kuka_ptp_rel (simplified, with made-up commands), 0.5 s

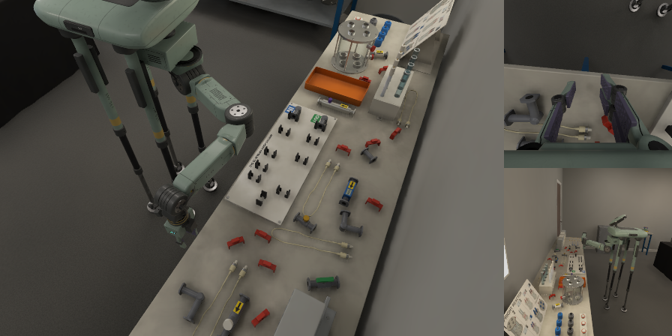R joints 24 97 89 77 83 92 78, 504 -536 76, 0 0 -100, -2 100 0, 42. Torso joints 618. Base. Camera 893 -850 1080, -25 53 -81, 91 41 -1

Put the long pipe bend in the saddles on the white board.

PTP_REL {A1 -0.13, A2 0.04, A3 -0.05, A4 0.18, A5 -0.02, A6 -0.01, A7 -0.06}
SET_base({forward 55.1, left -86.7, turn_left -0.06})
